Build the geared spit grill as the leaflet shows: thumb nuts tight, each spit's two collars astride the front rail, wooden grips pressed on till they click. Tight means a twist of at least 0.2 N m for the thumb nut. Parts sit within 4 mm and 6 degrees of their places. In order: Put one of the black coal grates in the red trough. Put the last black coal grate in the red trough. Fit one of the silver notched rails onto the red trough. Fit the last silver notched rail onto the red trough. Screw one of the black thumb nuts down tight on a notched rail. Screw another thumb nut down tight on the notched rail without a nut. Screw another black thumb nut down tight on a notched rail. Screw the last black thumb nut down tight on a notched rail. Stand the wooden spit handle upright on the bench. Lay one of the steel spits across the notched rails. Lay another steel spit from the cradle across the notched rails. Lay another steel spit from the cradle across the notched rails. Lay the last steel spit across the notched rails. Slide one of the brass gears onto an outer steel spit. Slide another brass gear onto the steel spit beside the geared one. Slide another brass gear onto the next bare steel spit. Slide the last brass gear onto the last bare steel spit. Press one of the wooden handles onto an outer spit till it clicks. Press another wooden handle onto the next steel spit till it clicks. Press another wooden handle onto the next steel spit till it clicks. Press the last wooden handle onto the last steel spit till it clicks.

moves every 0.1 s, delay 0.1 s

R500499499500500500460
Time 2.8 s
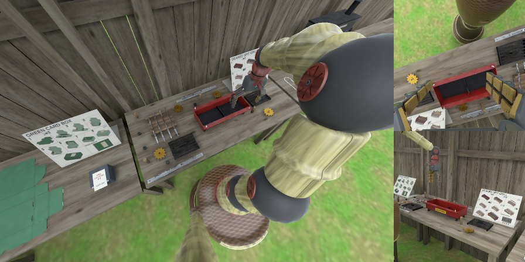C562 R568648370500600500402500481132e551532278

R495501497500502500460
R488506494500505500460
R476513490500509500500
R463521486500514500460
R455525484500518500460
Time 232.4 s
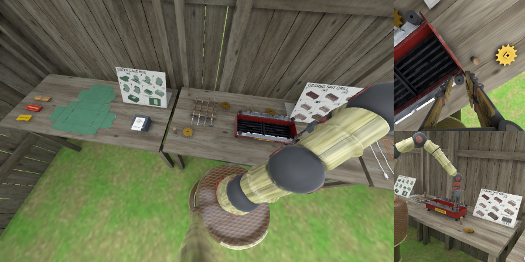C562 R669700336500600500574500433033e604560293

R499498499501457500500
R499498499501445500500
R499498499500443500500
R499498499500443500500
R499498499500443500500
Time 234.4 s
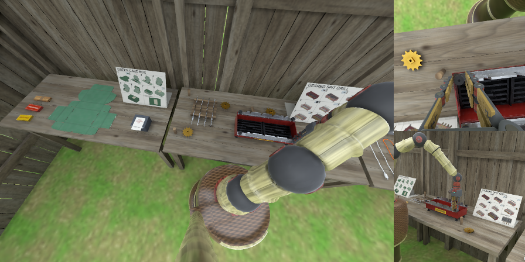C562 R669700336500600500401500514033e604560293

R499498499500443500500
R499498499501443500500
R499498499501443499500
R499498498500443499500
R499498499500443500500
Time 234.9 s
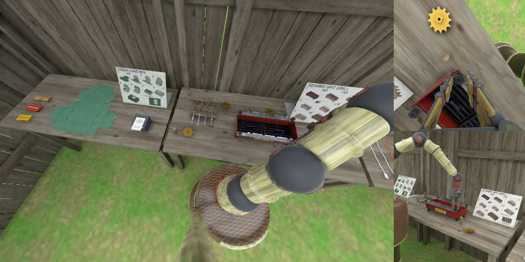C562 R669700336500600500435500424033e603560292

R499498499500443500500
R500498499500447500500
R499498499500466500500
R499498499500486500500
hold
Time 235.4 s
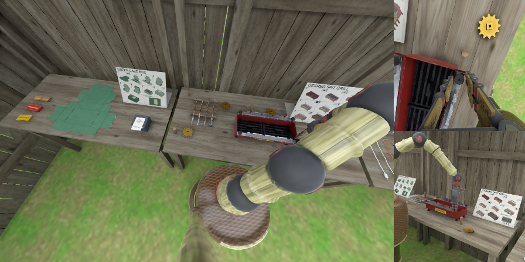C562 R669700336500600500519500402033e604560293

R499498499500500500467
hold
hold
hold
hold
hold
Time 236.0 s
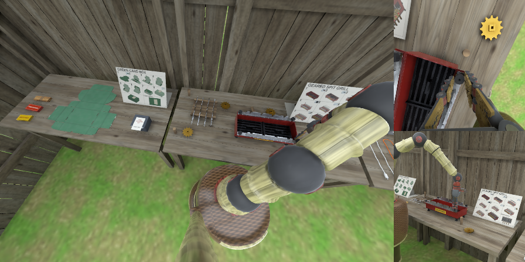C562 R669700336500600500521500402025e604560293

hold
hold
R499498499500504500500
R499498499500523500500
R499498499500543500500
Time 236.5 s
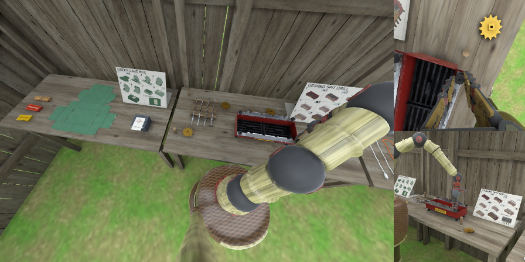C562 R669700336499600500516500401024e604560293

R499498498500554500500
R499498498500556500500
R499498498500557500500
R499498498500557500500
R499498498500557500500
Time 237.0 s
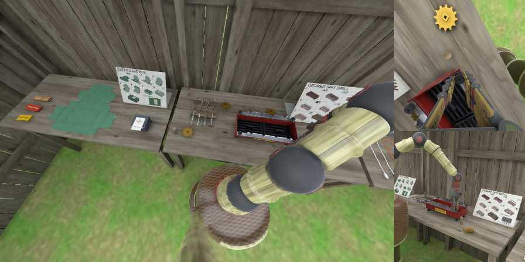C562 R669700336500600500429500430024e603560292

R499498498500557500500
R498498497500557500500
R498498497500557500500
R498498497500557500500
R498498497500557500500
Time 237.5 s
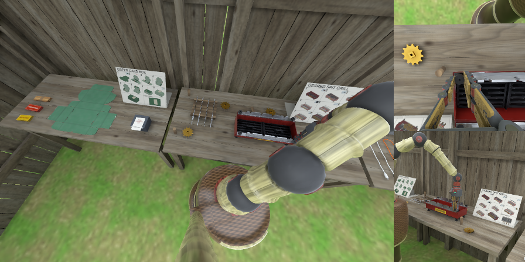C562 R669700336500600501403500523024e603560292

R497498498500557501500
R497498498500557501500
R497498498500557501500
R497498498500557501500
R497498498500557501500
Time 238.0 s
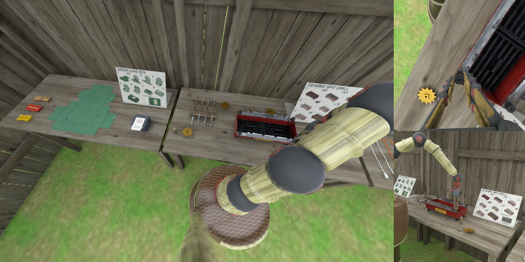C562 R669700336501600500468500595024e603560292

R497498498500557501500
R497498499500557501500
R497498499501557501500
R497498499501557500500
R497498499501557500500
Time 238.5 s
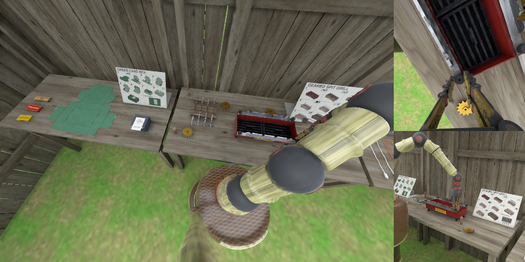C562 R669700336500600500563500577024e603560293

R497498500500556500500
R498498500501556500500
R498498500501557500500
R498497500501557500500
R498497500501557500500
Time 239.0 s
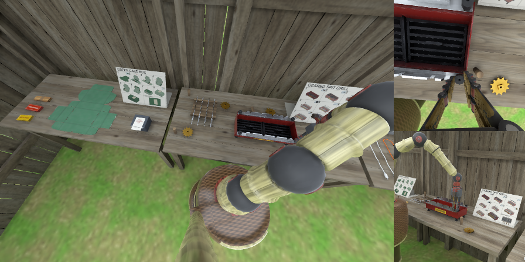C562 R669700336500600500599500488024e603560293

R499497500501553500500
R499497500500535500500
hold
hold
R499497499501500500500
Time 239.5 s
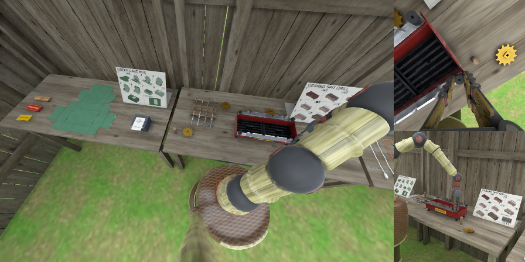C562 R668700336500600500574500433024e603560293

hold
hold
R499497499500500500510
R499497499500500500509
hold
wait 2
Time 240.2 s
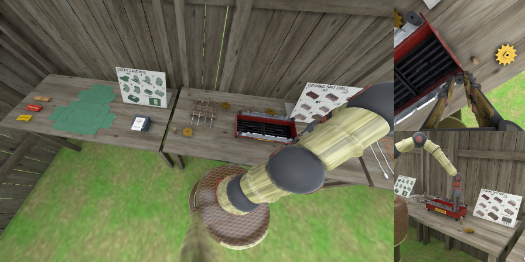C562 R668700336500600500574500433027e603560293

R499499499
R500499499500496500500
R500499499500477500500
R499498499500457500500
R499498499501446500500
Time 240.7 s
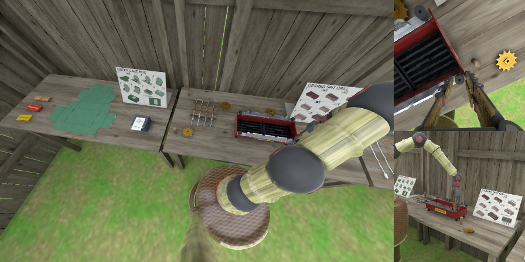C562 R669700336500600500586500450033e603560293

R499498499501443500500
R499499498500443500500
R499499498500443500500
R499498499500443500500
R499498499500443500500
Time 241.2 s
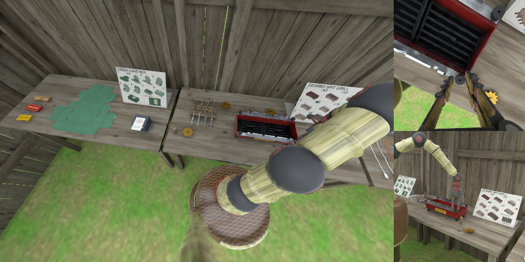C562 R669700336500600500589500546033e604560293

R499498499500443500500
R499498499500443500500
R499498499500443500500
R499498499500443500500
R499499499500444500500
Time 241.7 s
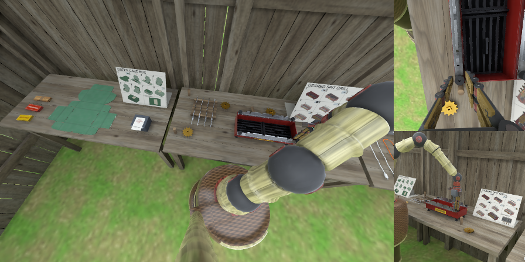C562 R669700336500600500508500600033e603560293

R500499499500444500500
R500498498500443500500
R499498498501443500500
R499498499501443500500
R499499499500443500500
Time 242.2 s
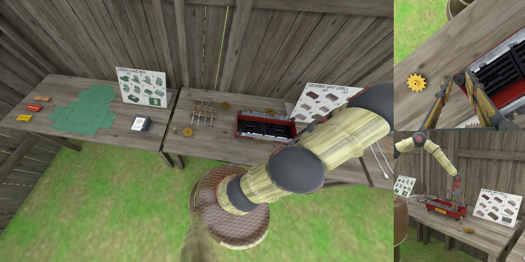C562 R669700336500600500420499560033e604560292

R499498499500443499500
R499498499500443499500
R499498499500443500500
R499498499500443500500
R500499499500444500500
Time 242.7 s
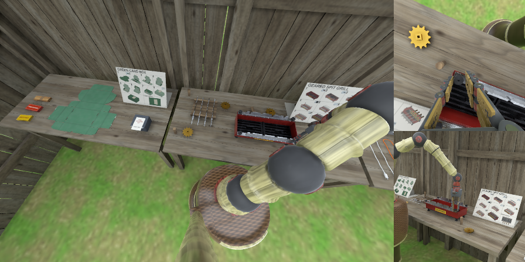C562 R669700336500600500407500464033e604560293

R499498499500444500500
R499498499500443500500
R499498499500443500500
R499499498500443500500
R499499499501447500500
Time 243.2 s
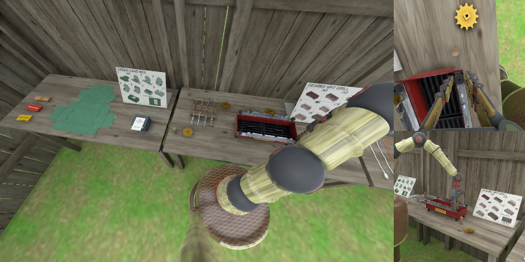C562 R669700336500600500480500402033e604560293

R499498499501466500500
R499498499500486500500
R499498498
R499498499500500500467
hold
hold
